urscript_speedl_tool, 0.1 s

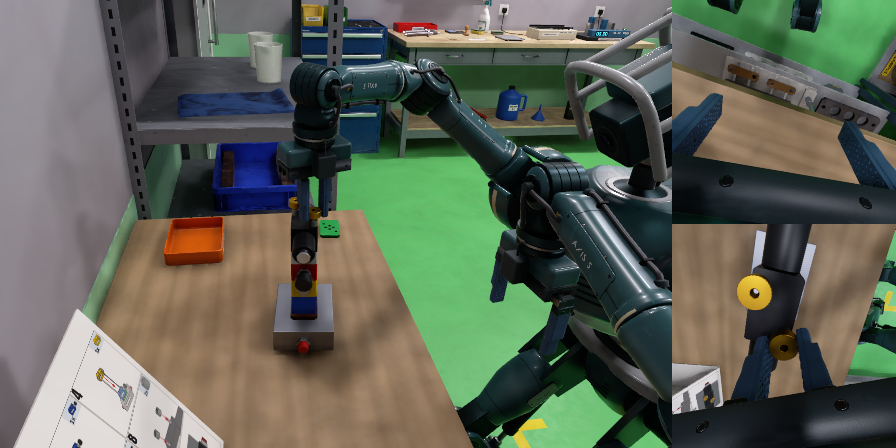R -25 385 754, 0 100 1, 88 0 47, 25. L 284 459 575, 0 100 0, 30 0 -95, 110. Base. Camera 646, 2 48 88, 100 -3 0

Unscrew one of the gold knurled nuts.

speedl(in_tool([0.000, 0.000, 0.000, 0.01, 0.01, -2.02]), a=5) # right
rq_move(255) # right
speedl(in_tool([0.000, 0.000, 0.000, 0.00, 0.00, 0.00]), a=5) # left
rq_move(0) # left
set_base([0.000, 0.000, 0.00])
